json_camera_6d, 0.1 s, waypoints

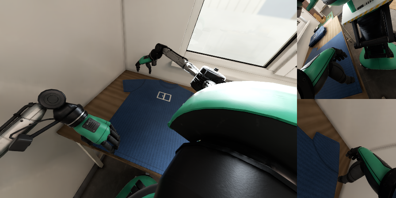R -35 -215 758, -4 48 88, -96 -25 10, 77, tips 15 1 125, 21 93 125, 4 93 125, -12 94 121, -27 94 107. L -175 177 369, -12 72 68, -97 -24 9, 76, tips 15 -2 125, 21 -93 126, 4 -92 125, -12 -93 121, -27 -94 107. Base. Head -48 38. Camera 1277, 11 -72 -69
{"right": {"position": [-0.035, -0.215, 0.758], "rotation": [-0.266, 0.841, -0.472, -0.963, -0.251, 0.096], "gripper": 0.077, "thumb": [0.015, 0.001, 0.125], "index": [0.021, 0.093, 0.125], "middle": [0.004, 0.093, 0.125], "ring": [-0.012, 0.094, 0.121], "little": [-0.027, 0.094, 0.107]}, "left": {"position": [-0.175, 0.177, 0.369], "rotation": [-0.232, 0.645, -0.728, -0.965, -0.244, 0.092], "gripper": 0.076, "thumb": [0.015, -0.002, 0.125], "index": [0.021, -0.093, 0.126], "middle": [0.004, -0.092, 0.125], "ring": [-0.012, -0.093, 0.121], "little": [-0.027, -0.094, 0.107]}, "base": [0.000, 0.000, 0.000], "head": [-0.836, 0.663]}

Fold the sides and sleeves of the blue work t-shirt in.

{"right": {"position": [0.002, -0.211, 0.804], "rotation": [-0.307, 0.850, -0.428, -0.952, -0.281, 0.125], "gripper": 0.077, "thumb": [0.015, 0.000, 0.125], "index": [0.021, 0.093, 0.125], "middle": [0.004, 0.093, 0.125], "ring": [-0.012, 0.093, 0.121], "little": [-0.028, 0.096, 0.107]}, "left": {"position": [-0.158, 0.182, 0.403], "rotation": [-0.274, 0.633, -0.724, -0.954, -0.272, 0.123], "gripper": 0.076, "thumb": [0.015, -0.002, 0.125], "index": [0.021, -0.093, 0.125], "middle": [0.004, -0.092, 0.125], "ring": [-0.012, -0.094, 0.121], "little": [-0.027, -0.094, 0.107]}, "base": [0.000, 0.000, 0.001], "head": [-0.835, 0.663]}
